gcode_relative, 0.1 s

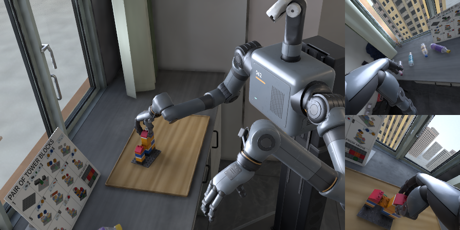R 488 -428 142, 2 0 -100, 54 -84 2, 30, tips 16 23 123, 25 68 125, 6 70 124, -13 42 57. L 512 325 424, 0 0 -100, -100 0 0, 96, tips 17 13 122, 29 -106 123, 6 -107 125, -18 -107 121. Base. Camera 899 954 1240, -31 -76 -58, -91 42 -7

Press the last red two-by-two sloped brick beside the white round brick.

T1 G91 G1 X0.0 Y-0.1 Z1.2 A0.0 B0.0 C0.0 S34.7
T1 M100 (thumb) -0.1 -2.7 0.1
T1 M100 (index) 0.6 3.1 0.0
T1 M100 (middle) 0.0 3.0 0.0
